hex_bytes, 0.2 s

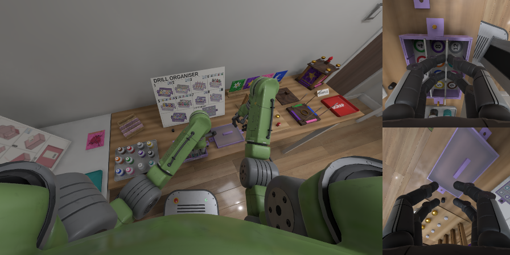R 270 579 372, 0 100 0, -80 0 60, 26, tips 18 -21 146, 18 21 147, -18 21 147, -18 -21 147. L 28 646 268, -1 100 2, 27 2 -96, 0, tips 18 6 145, 18 -6 146, -18 -6 146, -18 6 146. Base. Camera 701, 0 85 53, 100 0 0

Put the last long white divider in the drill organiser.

800800800800800800CAE8008008008008008008008008008008008007FC8028427F180E7FAFFF800800800800800800800800800800800800800800800
